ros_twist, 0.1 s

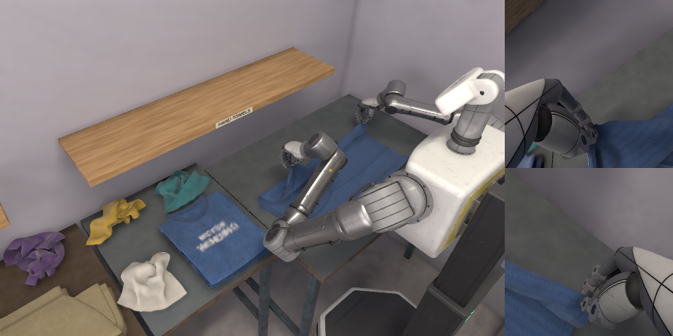R 618 -457 73, -3 1 -100, 100 0 -3, 0, tips 19 52 130, 25 65 135, 6 62 134, -11 59 131. L 571 53 132, 14 1 -99, -99 0 -14, 0, tips 19 -53 130, 18 -66 136, 6 -60 134, -11 -57 131. Base. Camera -201 887 1139, 57 -47 -67, -63 -77 0

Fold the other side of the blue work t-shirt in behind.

right_twist: {linear: {x: 0.061, y: -0.005, z: 0.014}, angular: {x: 0.00, y: 0.00, z: 0.00}}
right_gripper: {position: 0.000}
right_thumb: {thumb_x: 0.000, thumb_y: 0.000, thumb_z: 0.000}
right_index: {index_x: 0.000, index_y: 0.000, index_z: 0.000}
right_middle: {middle_x: 0.000, middle_y: 0.000, middle_z: 0.000}
right_ring: {ring_x: 0.000, ring_y: 0.000, ring_z: 0.000}
left_twist: {linear: {x: 0.116, y: 0.003, z: 0.040}, angular: {x: 0.01, y: -0.14, z: -0.02}}
left_gripper: {position: 0.000}
left_thumb: {thumb_x: 0.000, thumb_y: 0.000, thumb_z: 0.000}
left_index: {index_x: 0.000, index_y: 0.000, index_z: 0.000}
left_middle: {middle_x: 0.000, middle_y: 0.000, middle_z: 0.000}
left_ring: {ring_x: 0.000, ring_y: 0.000, ring_z: 0.000}
cmd_vel: {linear: {x: 0.000, y: 0.000}, angular: {z: 0.00}}
